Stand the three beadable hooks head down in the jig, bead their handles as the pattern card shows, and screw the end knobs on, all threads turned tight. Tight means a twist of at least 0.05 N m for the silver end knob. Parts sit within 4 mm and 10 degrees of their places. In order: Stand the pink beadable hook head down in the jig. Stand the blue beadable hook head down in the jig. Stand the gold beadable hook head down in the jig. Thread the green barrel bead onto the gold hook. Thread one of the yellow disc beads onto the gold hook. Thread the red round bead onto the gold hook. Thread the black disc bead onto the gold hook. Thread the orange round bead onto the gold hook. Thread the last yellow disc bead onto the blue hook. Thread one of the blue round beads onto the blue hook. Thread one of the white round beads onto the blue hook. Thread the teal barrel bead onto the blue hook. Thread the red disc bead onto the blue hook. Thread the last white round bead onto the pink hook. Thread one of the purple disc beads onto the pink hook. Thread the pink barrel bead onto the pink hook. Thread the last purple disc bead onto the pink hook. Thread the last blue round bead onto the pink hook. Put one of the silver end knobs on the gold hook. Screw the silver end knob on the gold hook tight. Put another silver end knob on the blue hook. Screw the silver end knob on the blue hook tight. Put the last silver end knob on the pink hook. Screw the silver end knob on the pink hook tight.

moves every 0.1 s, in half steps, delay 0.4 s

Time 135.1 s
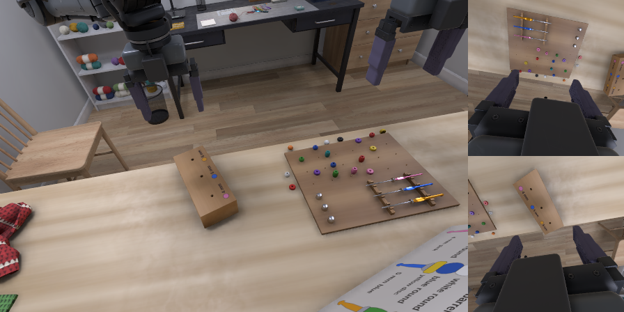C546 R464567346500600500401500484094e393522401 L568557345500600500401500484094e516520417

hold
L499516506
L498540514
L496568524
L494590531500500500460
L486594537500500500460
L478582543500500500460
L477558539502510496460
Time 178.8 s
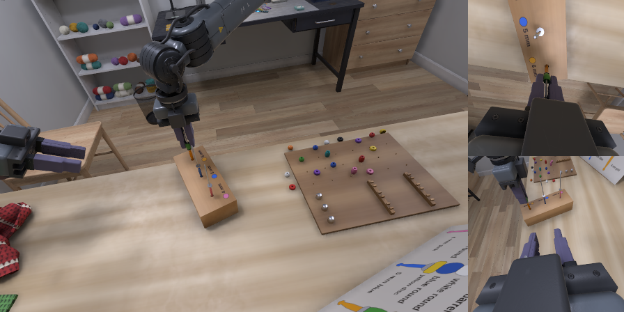C546 R413582332583552520524500403030e322479342 L460604363500600500401500486013e524524421

hold
L500476500
L500448500
L501422502
L508410501
L538428503
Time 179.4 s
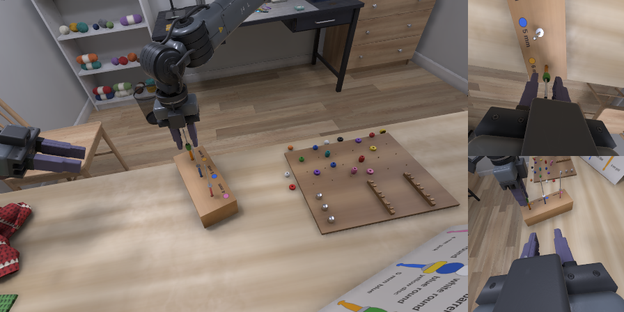C546 R413582332583552520524500403030e322479342 L460604363500600500401500486029e524524421

L572456504502498499500
L595484506
L602502506500496500500
L602516506
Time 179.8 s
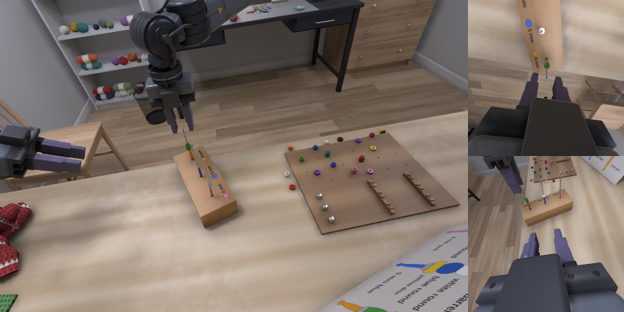C546 R413582332583552520524500403030e322479342 L460588363500600499401500486029e527523423

L602524506
L601530504499496498500
L601534504
L601536504500496497500
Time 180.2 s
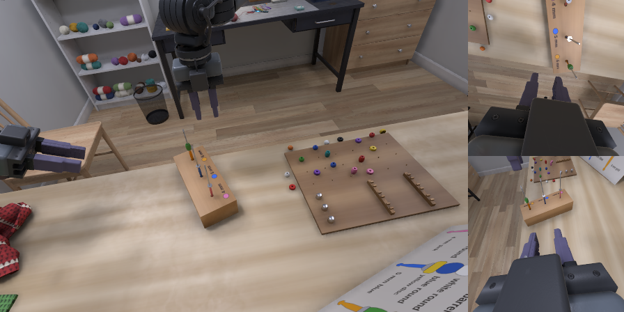C546 R414582332583552520524500403030e322479342 L479583364499600500401499484029e530518438

L602536506
L602536506500498500500
L600536507500496500500e442514469
L598536504e469520458
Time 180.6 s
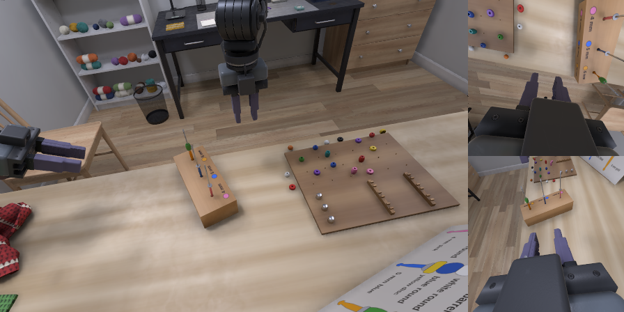C546 R414582332583552520524500403030e322479342 L502589365499600500402499482029e517513452

L601534504499496498500
L596534505
L597534507502498499500
L599534506502496499500
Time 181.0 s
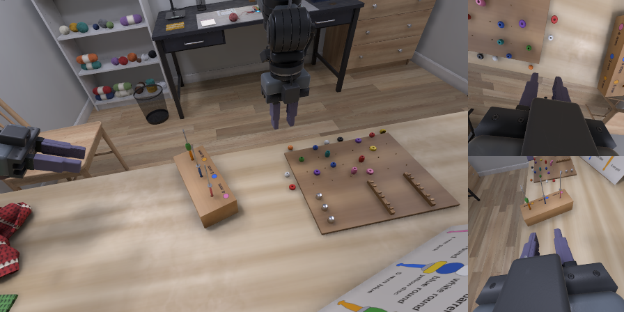C546 R413582332583553520524500403030e322479342 L524597367499600500402499480029e500515449

L599534506
L599534506500498500500
L599532506499496498500
L597532507
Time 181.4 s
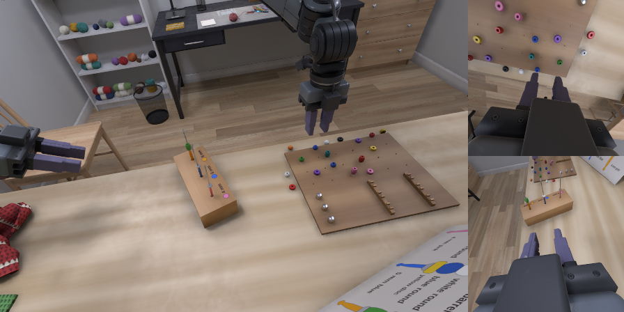C546 R413582332583552520524500403030e322479342 L546604368500600500403500478029e499520438

L593532508500498500500
L577526503500498500500
L552518502
L525508503
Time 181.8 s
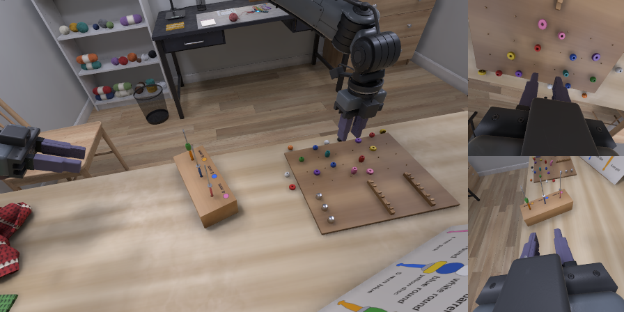C546 R413582332583552520524500403030e322479342 L568612369500600500403500475029e510524427

hold
hold
hold
L500518500
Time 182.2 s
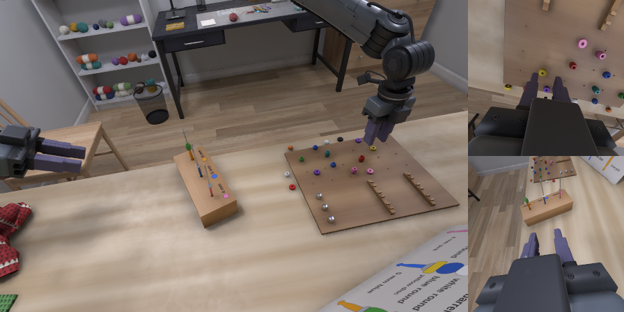C546 R414582332583552520524500403030e322479342 L585618370499600500403499474029e523524420

L500534500
L499536498
L499530498502500499500
L500518500
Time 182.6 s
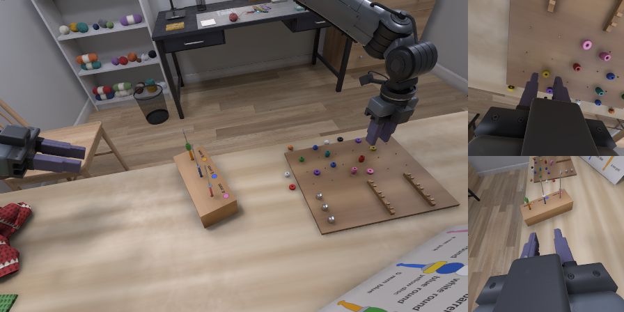C546 R413582332583552520524500403030e322479342 L585618371500600500403500474029e524524420

hold
hold
L498500501500500500471
hold
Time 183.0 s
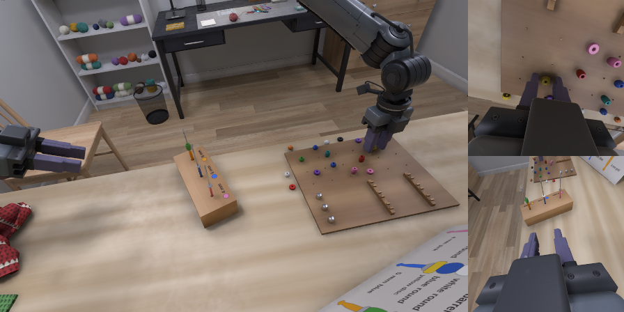C546 R413582332583552520524500403030e322479342 L585625370500600500403500474029e528524419

L500500500
hold
hold
hold
hold
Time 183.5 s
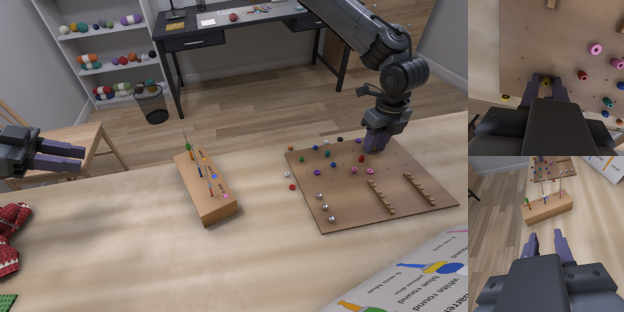C546 R413582332583552520524500403030e322479342 L585626371500600501403500474019e528524419

hold
L500474500
L496446498
L480426498
L460418498498498501500
L433430497
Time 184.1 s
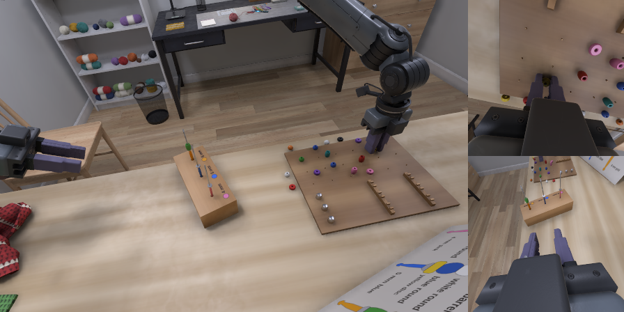C546 R413582332583552520524500403030e322479342 L585625370500600501403500474015e528524419

L412450496
L400464493
L397470493
L396472491
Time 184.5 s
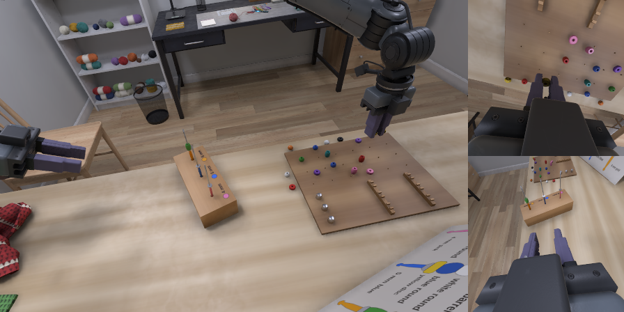C546 R414582332583552520524500403030e322479342 L579609370500600499404500473015e517525422

L396472491
L396472491
L399474491500500500500
L399474491
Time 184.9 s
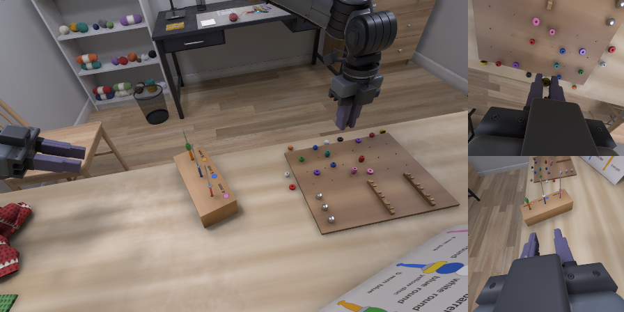C546 R413582332583552520524500403030e322479342 L557601368500600500404500473015e501523429

L397472490
L397472490
L396472491
L396472491
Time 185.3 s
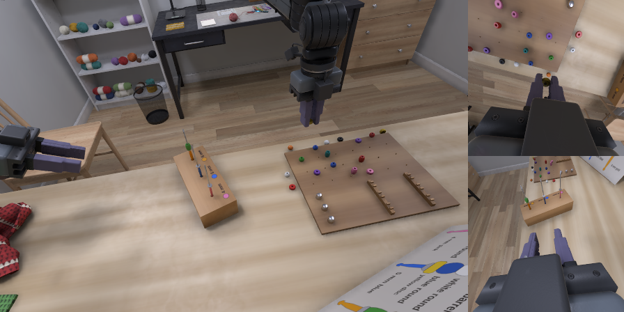C546 R413582332583552520524500403030e322479342 L534594366501600500404501473015e496518442

L397472490500498503500
L396474488
L394476489
L397482490
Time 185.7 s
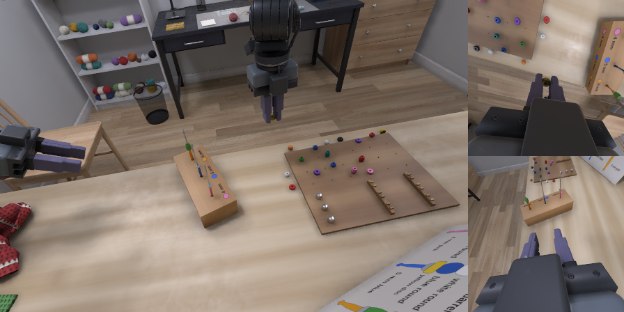C546 R413582332583552520524500403030e322479342 L511588364501600500404501473015e509514452

L396490488
L393500488
L399506488
L417506489
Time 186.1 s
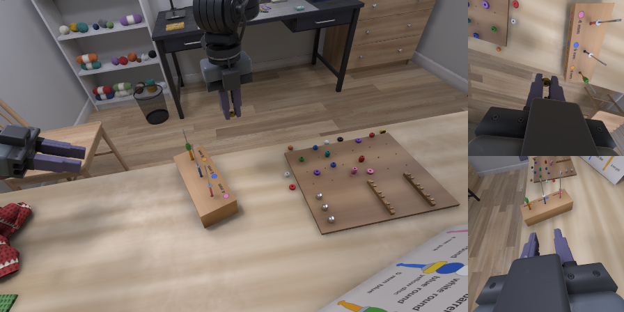C546 R414582332583552520524500403030e322479342 L488582363500600500404500472015e526516446

L441506490
L469504494
hold
hold
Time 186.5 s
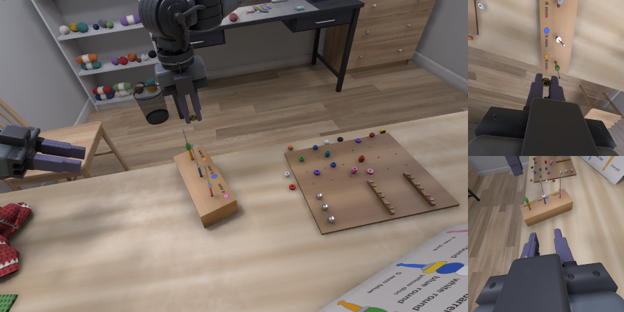C546 R413582332583552520524500403030e322479342 L466583361500600500404500472015e528522429

hold
hold
hold
L500512500
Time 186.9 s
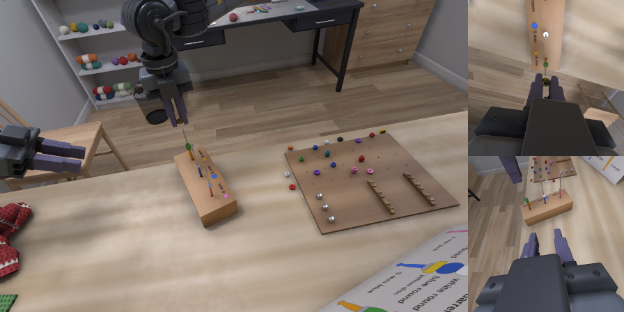C546 R414582332583552520524500403030e322479342 L460583360500600500404500472015e525524423

L500524500
L500528500
L500528500
L501538502
L501550502
L500550503
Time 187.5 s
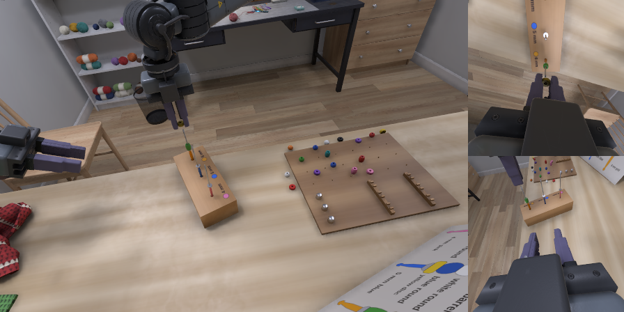C546 R413582332583552520524500403030e322479342 L460586360500600500404500472015e525524423

L500540503500500500512
L498522501
L500508500
hold
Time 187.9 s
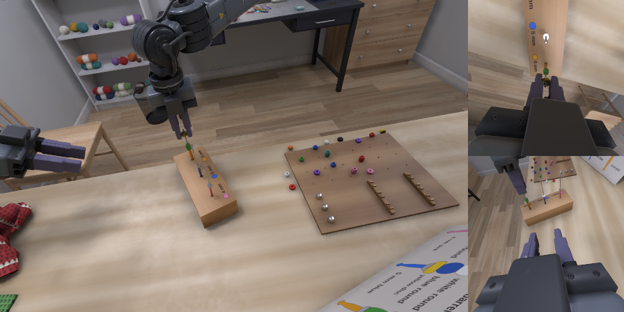C546 R414582332583552520524500403030e322479342 L461595361500600500404500472015e525524422

L500500500
hold
hold
hold
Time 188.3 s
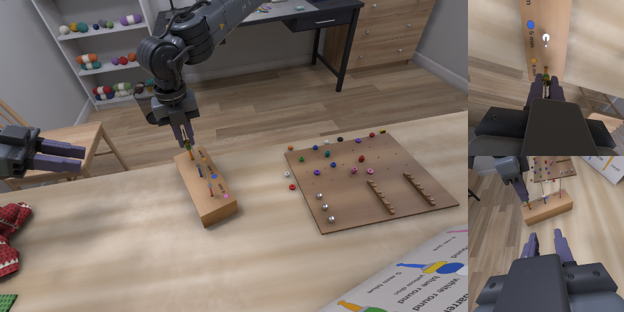C546 R413582332583552520524500403030e322479342 L460601361500600500404500472015e524524421

L500474500
L500446500
L507422502
L521414504
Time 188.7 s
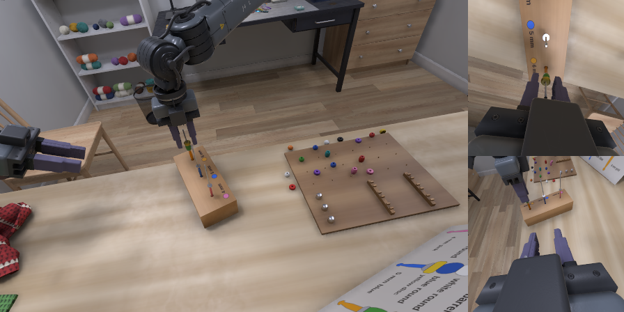C546 R413582332583552520524500403030e322479342 L460601361500600500404500472027e524524421

L554442510
L588478517
L606502521
L605512519
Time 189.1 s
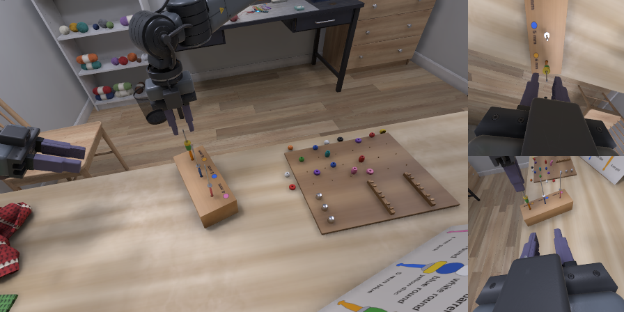C546 R413582332583552520524500403030e322479342 L461587361500600500404500472027e526523423

L601520517
L601526517499498498500
L602532516
L601534517
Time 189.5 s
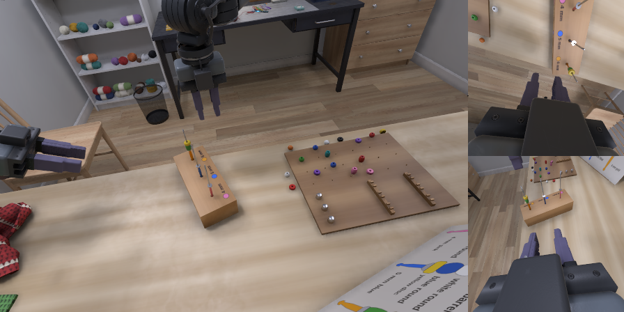C546 R414582332583552520524500403030e322479342 L480583365500600500404500472027e530519437

L601534517e423492523
L602534519e429500500
L602534519
L600534520
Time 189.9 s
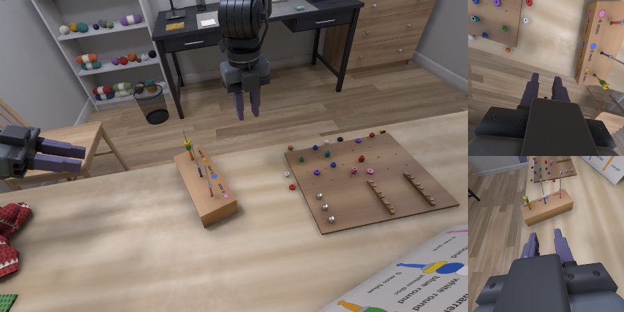C546 R414582332583552520524500403030e322479342 L503588368500600500404500471027e521512454

L599534518
L599532518
L599532518
L599532518
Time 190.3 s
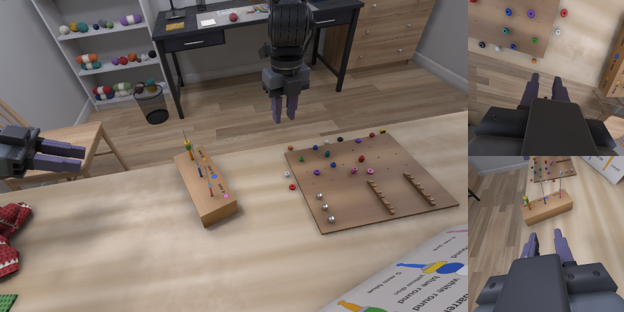C546 R413582332583552520524500403030e322479342 L525596373500600500404500471027e504512455

L599532518
L599532518
L599532518
L599532518502498499500
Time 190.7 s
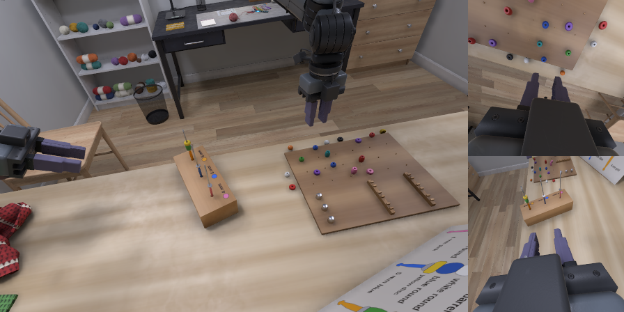C546 R413582332583552520524500403030e322479342 L547603377500600499404499471027e500517445

L599532518
L595530516
L577522513
L553516509
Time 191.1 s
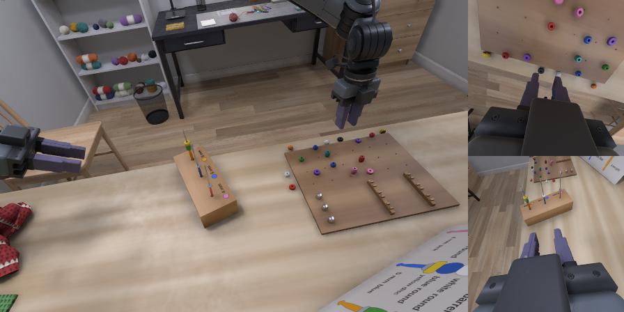C546 R413582332583552520524500403030e322479342 L569611381500600500404500471027e511521437

L527508504
L507502502
hold
hold
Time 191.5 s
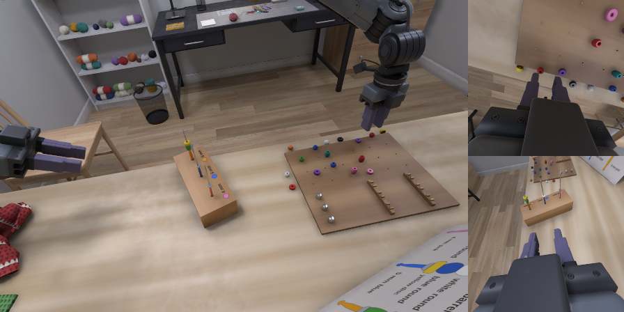C546 R414582332583552520524500403030e322479342 L588617384500600500404500470027e526521431

L499516498
L498532497
L498536497
L499532498
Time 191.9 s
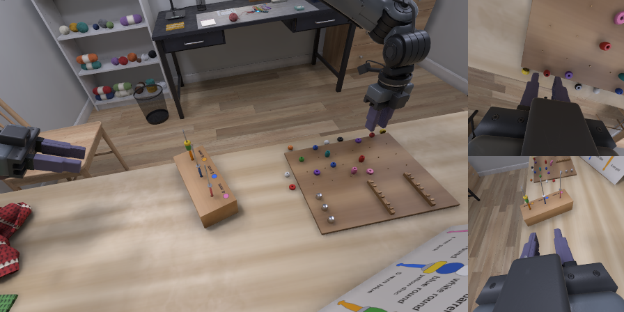C546 R413582332583552520524500403030e322479342 L590617385500600500404500470027e529521430

L500518500
hold
L500500500
L498502501500500500473
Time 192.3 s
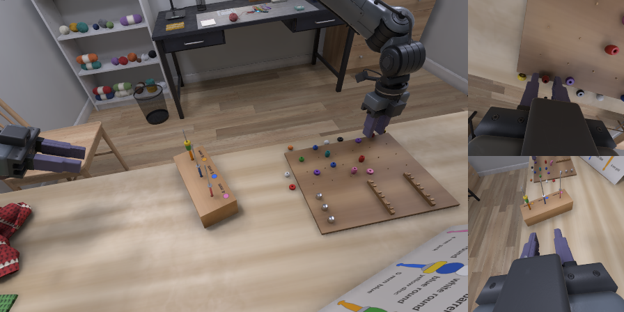C546 R413582332583552520524500403030e322479342 L589624384500600500404500471027e531521429

hold
L500500500
hold
hold
hold
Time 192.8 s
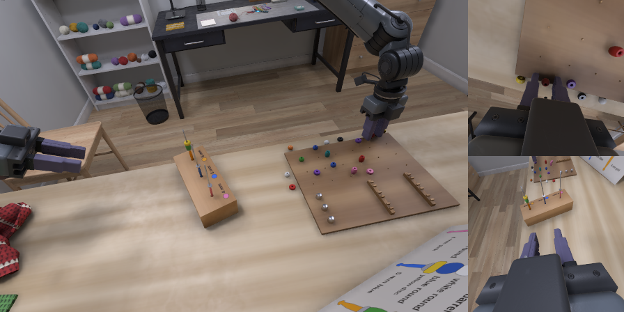C546 R413582332583552520524500403030e322479342 L589626384500600500404500470027e532521428

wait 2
L500476500
L497450500
L483428498
L465418495498502501500
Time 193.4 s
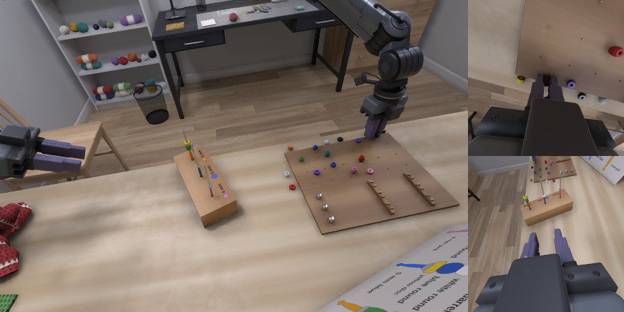C546 R413582332583552520524500403030e322479342 L589626384500600500404500470013e532521428

L440432492
L419452488
L405466484501502502500
L401472482
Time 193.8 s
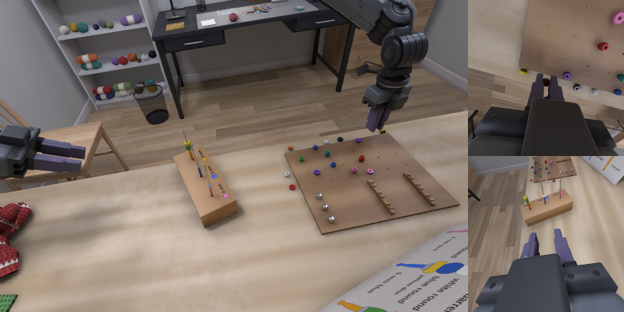C546 R414582332583552520524500403030e322479342 L588616384501600500404500471013e527521431

L401474482
L401476482
L401476482500502500500
L401474482
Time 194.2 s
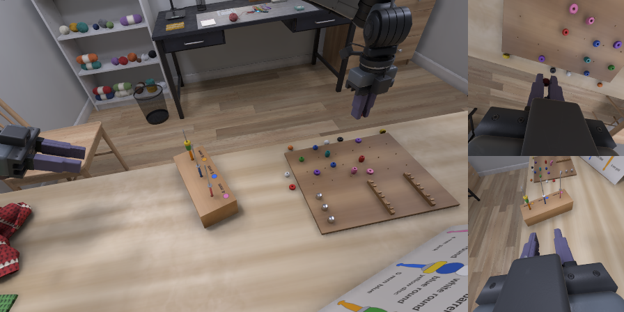C546 R413582332583552520524500403030e322479342 L572603381500600500404500472013e511522434

L401474482
L403476480498502501500
L404476482
L404476482
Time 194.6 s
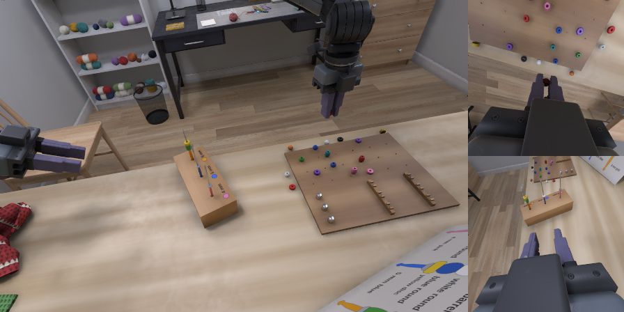C546 R413582332583552520524500403030e322479342 L550598377500600500404500473013e499519441

L401474482
L401474482500502503500
L401476482
L400476480500502500500
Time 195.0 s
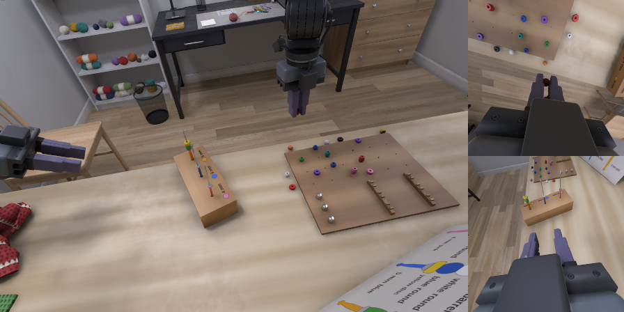C546 R413582332583552520524500403030e322479342 L528592373501600500404500474013e500513453

L401476482500502500500
L401480482
L397486480500502503500
L400492480
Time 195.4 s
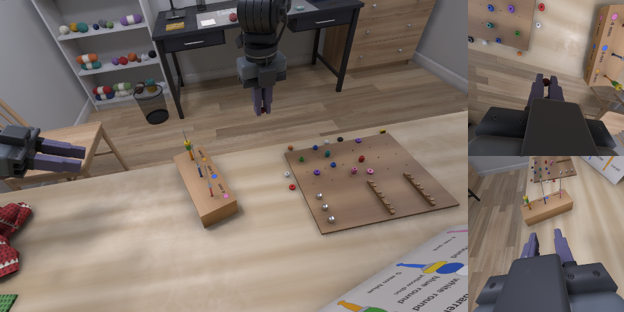C546 R413582332583552520524500403030e322479342 L506586369500600500403500474013e516511456

L400500480501502502500
L404506482
L422508485498502501500
L446506490
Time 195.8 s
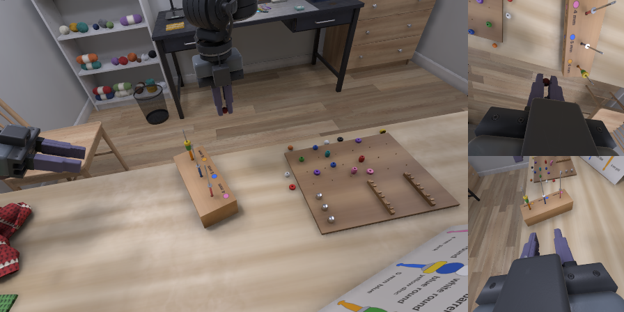C546 R413582332583552520524500403030e322479342 L484582365500600500403500475013e529516443

L473504496
L490500497501500502500
L500500500
hold
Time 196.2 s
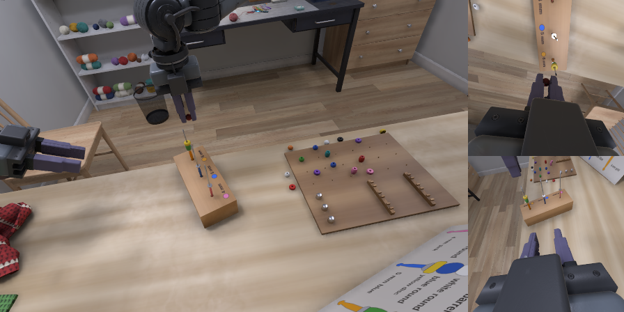C546 R413582332583553520524500403030e322479342 L464583362500600499403500477013e526522427

hold
hold
L502500499
hold
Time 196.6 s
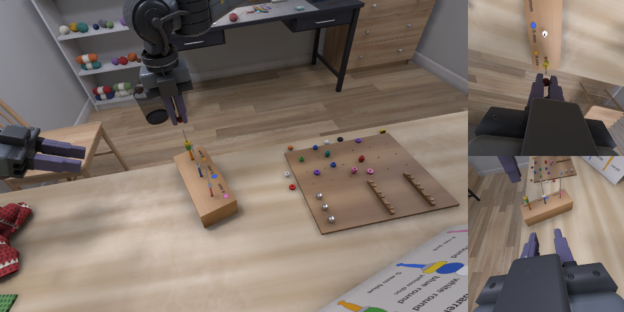C546 R413582332583552520524500403030e322479342 L460583361500600500403500477013e524523425

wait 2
L499512498
L500522497
L500524497
L500526500
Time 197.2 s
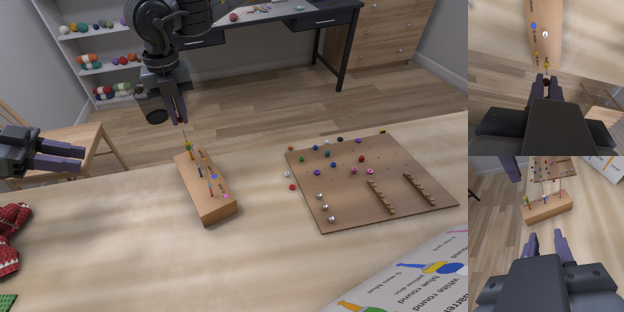C546 R413582332583552520524500403030e322479342 L461583361500600500403500477013e524523425

L498534501
L500540503
L500540503
L500536503500500500517
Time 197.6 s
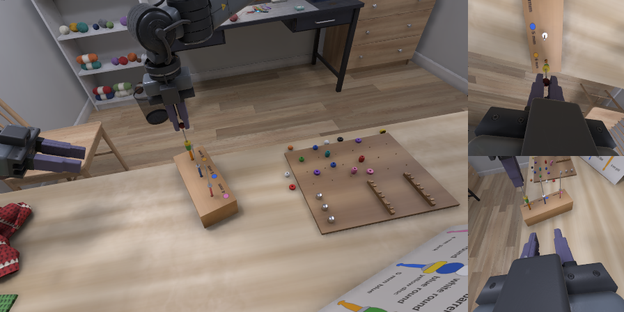C546 R414582332583552520524500403030e322479342 L461588361500600500403500477013e525523424

L498520501
hold
L500500500
hold
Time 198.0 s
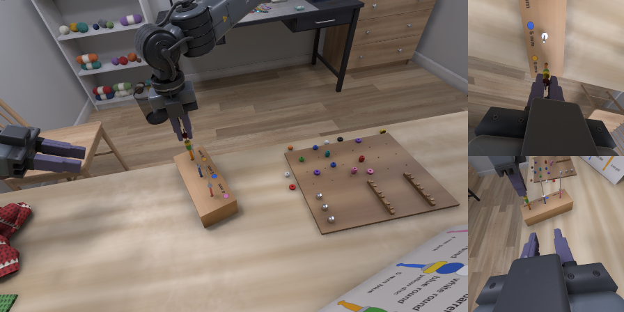C546 R414582332583552520524500403030e322479342 L460596361500600500403500477013e526524421

hold
hold
hold
L500474500
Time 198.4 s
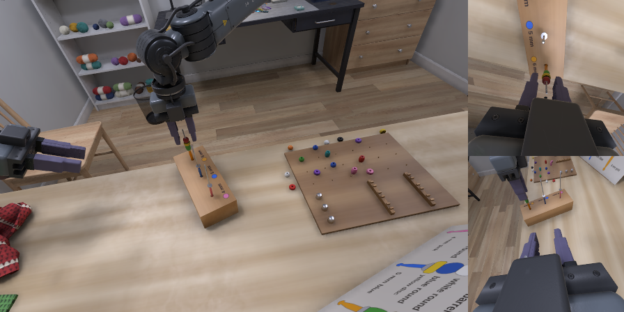C546 R413582332583552520524500403030e322479342 L460598361500600500403500477030e526524420

L503446500
L518430503
L537428509
L566456516500502500500
L593490523
L604512525502502499500
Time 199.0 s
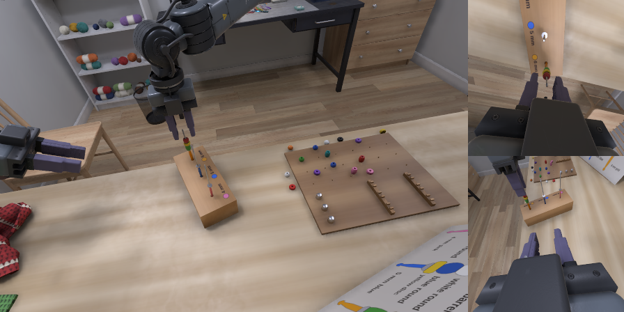C546 R413582332583552520524500403030e322479342 L461592361500600500403500477030e526523422

L603522523
L600530523499502498500
L599536521
L599540521499502498500e474480541
